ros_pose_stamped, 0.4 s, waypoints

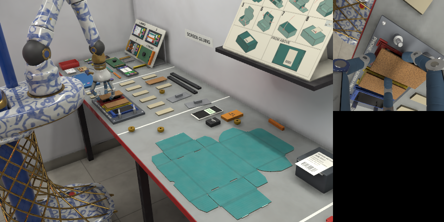R 340 80 47, 0 0 -100, 100 3 0, 57, tips 0 -36 146, 33 18 146, -32 18 146. Base. Camera -137 -1538 808, 40 79 -47, 87 -48 -7
pose: {position: {x: 0.3403, y: 0.0804, z: 0.0472}, orientation: {x: -0.698, y: -0.716, z: 0.000, w: 0.000}}
gripper: {position: 0.0575}
thumb: {thumb_x: 0.0000, thumb_y: -0.0359, thumb_z: 0.1459}
index: {index_x: 0.0327, index_y: 0.0179, index_z: 0.1463}
middle: {middle_x: -0.0325, middle_y: 0.0177, middle_z: 0.1465}
base: {forward: 0.0000, left: 0.0000, turn_left: 0.000}

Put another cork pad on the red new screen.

pose: {position: {x: 0.3398, y: 0.0806, z: 0.0427}, orientation: {x: -0.698, y: -0.716, z: 0.000, w: 0.001}}
gripper: {position: 0.0423}
thumb: {thumb_x: 0.0000, thumb_y: -0.0361, thumb_z: 0.1464}
index: {index_x: 0.0297, index_y: 0.0171, index_z: 0.1459}
middle: {middle_x: -0.0294, middle_y: 0.0169, middle_z: 0.1461}
base: {forward: 0.0000, left: -0.0001, turn_left: 0.000}
